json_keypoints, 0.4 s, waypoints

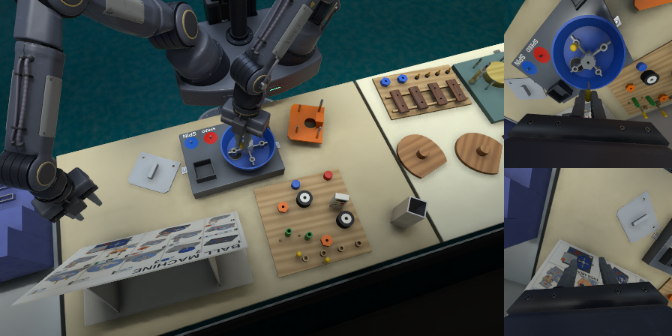R 455 -502 183, 0 0 -100, -49 87 0, 41. L 377 -100 162, 18 -16 -97, 66 75 0, 10. Base. Camera 781 -185 913, -40 11 -91, 27 96 0
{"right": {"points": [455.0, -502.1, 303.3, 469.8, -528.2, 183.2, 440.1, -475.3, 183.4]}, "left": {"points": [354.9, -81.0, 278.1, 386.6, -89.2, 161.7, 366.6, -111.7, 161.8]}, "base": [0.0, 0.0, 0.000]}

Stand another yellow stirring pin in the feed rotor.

{"right": {"points": [454.3, -501.0, 303.4, 469.5, -527.5, 183.5, 439.5, -474.8, 183.4]}, "left": {"points": [322.5, -98.2, 254.7, 350.4, -111.1, 138.3, 336.2, -125.8, 138.3]}, "base": [0.2, 0.6, 0.000]}
